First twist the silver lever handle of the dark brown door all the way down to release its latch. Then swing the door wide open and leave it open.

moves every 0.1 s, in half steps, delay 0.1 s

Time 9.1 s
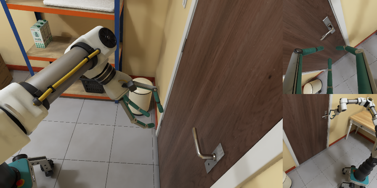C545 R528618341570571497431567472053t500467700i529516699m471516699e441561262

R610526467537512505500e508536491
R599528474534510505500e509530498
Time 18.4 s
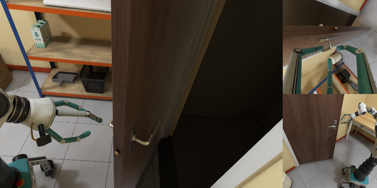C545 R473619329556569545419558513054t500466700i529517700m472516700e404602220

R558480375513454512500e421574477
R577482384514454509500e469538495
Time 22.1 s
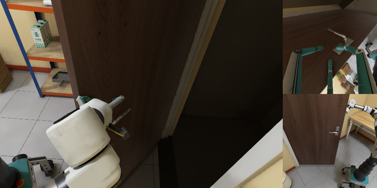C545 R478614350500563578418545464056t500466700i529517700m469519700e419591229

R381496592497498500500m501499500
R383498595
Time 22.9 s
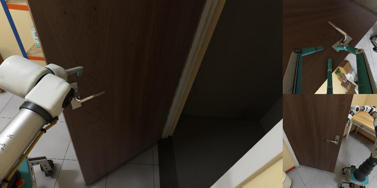C545 R442614381500564577418544463053t500466700i529517700m473516699e432581241

R409496615
R409496620499500498500m499500500
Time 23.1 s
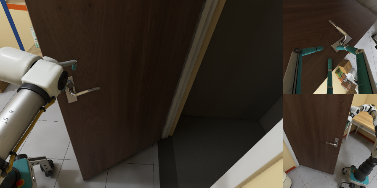C545 R435614390500564577418544463053t500466700i529517700m473516699e436571249

R416498622
R420498624m497501500e535404640
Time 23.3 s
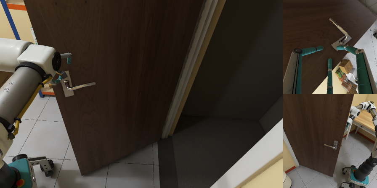C545 R428614400500565576418544463053t500466700i529517700m472516699e440563260

R424498626500500500500e525406646
R427498626498500501500e511410655
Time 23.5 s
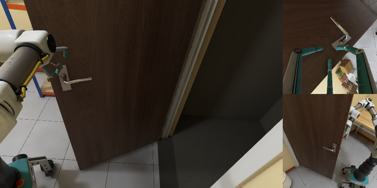C545 R422614410500565576418544462053t500466700i529517700m472516699e443554273

R431496627m497502501e501422656
R436496631e493436655
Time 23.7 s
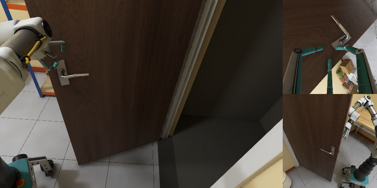C545 R417614420499565576418543462053t500466700i529517700m472516699e443546287

R442498631499500498500e488450652
R445498631m497501501e484464648
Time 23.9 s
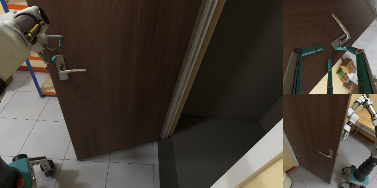C545 R412614431499566575418543462054t500466700i529517700m472517699e442541300

R451498626e480476635
R457498621e478486623
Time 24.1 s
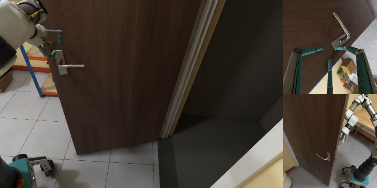C545 R408614441499566575418543461055t500466700i529517700m471517700e440539312

R463498612e479496609
R469498604500500500500m501499500e481506599
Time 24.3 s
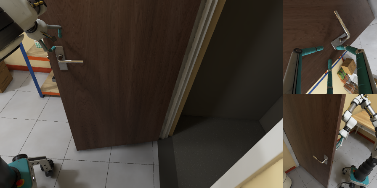C545 R404614451499566575418543461056t500466700i529517700m469518700e438538322

R474498595m502499499e482512588
R479496588e484514578
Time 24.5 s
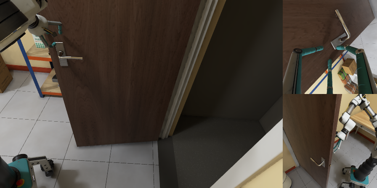C545 R402614460499567574418543461055t500466700i529517700m470517700e436538330

R482498580e484516570
R484498573e486518563
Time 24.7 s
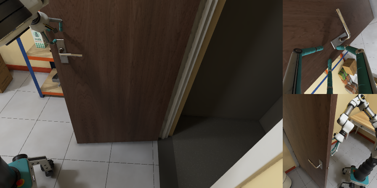C545 R400614467499567574418543461054t500466700i529517700m471517699e435539337

R486498563e488518553
R488498553e490520546
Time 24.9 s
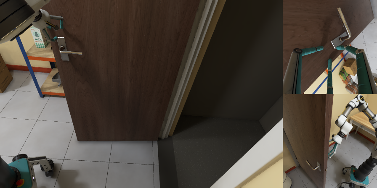C545 R399614473499567574418543461054t500466700i529517700m471517699e433541342

R490498543500500500500e492516536
R492498536
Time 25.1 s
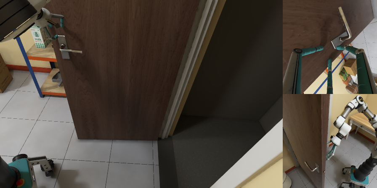C545 R399614477499567574418543461054t500466700i529517700m471517699e432542345

R494498529
R493498522
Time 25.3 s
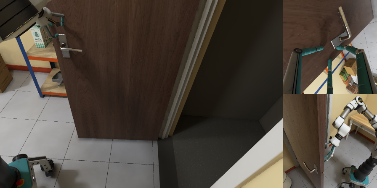C545 R398614480499567574418542461054t500466700i529517700m471517699e432543347

hold
R495498507
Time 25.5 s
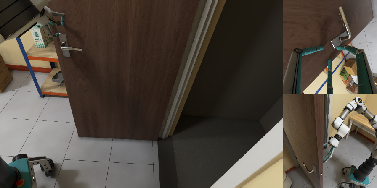C545 R398614482499567574418542461054t500466700i529517700m471517699e431543348

hold
hold
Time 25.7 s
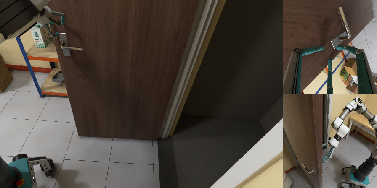C545 R398614482499567574418542461054t500466700i529517700m471517699e431543348

hold
hold
hold
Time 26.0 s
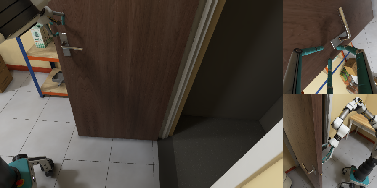C545 R398614482499567574418542461054t500466700i529517700m471517699e431543348

R497500500
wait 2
R494494478t500495500i504503500m495503500
R490490455t500489500i509506500m490506500
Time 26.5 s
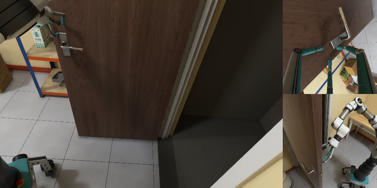C545 R398614482499567574418542461056t500465700i530517700m470517699e431543348

R484484421t500484500i513508500m486508500
R480480395t500483500i515508500m485509500
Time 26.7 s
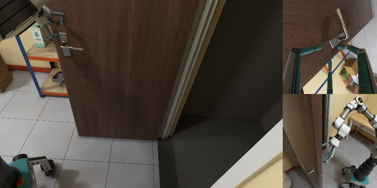C545 R397613476499567575418543461075t500455700i538522700m462522699e432540344

R475476375t500483500i515509500m485509500
R475474365t500486500i514508500m487508500e506454388
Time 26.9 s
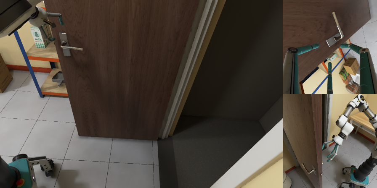C545 R396611467499566575418543461098t500444700i548528700m452528700e433536336

R475476365e504460387
R475478372m496502500e503470391
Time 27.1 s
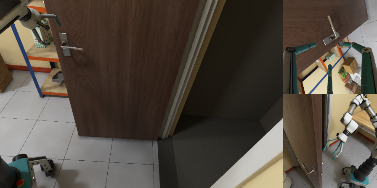C545 R394609455499566575418543461115t500436700i555532700m445532700e433532326

R478482394e503482407
R482486420
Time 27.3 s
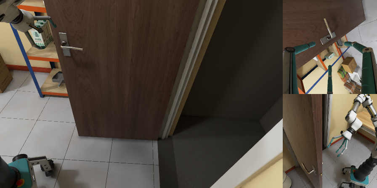C545 R392607446499566575418543462116t500436700i556533700m444532700e433530318

R487492452
hold
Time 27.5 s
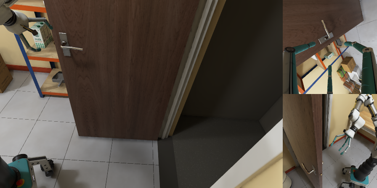C545 R391606440499566575418543461116t500436700i556533700m444532700e433529313

hold
R496498501
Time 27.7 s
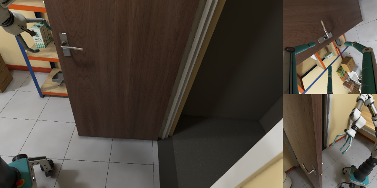C545 R391607439499567575418543461116t500436700i556533700m444532700e433529313

hold
hold
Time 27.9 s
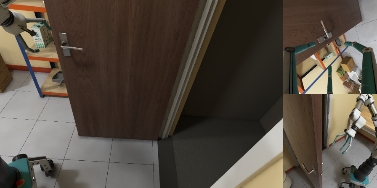C545 R391606439499567574418542461116t500436700i556533700m444532700e433529313

hold
hold
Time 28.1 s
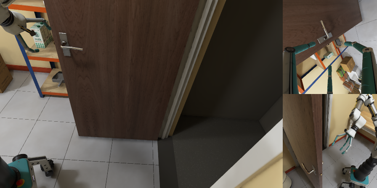C545 R391606439499567574418542461116t500436700i556533700m444532700e433529313

hold
hold
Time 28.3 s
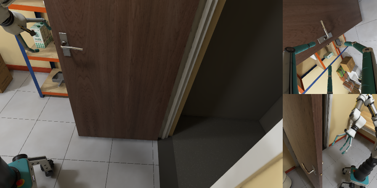C545 R391606439499567574418542461116t500436700i556533700m444532700e433529313

hold
hold
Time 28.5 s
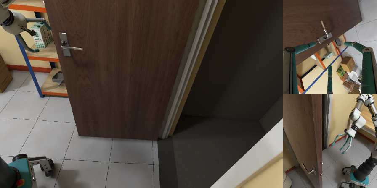C545 R391606439499567574418542461116t500436700i556533700m444532700e433529313

done
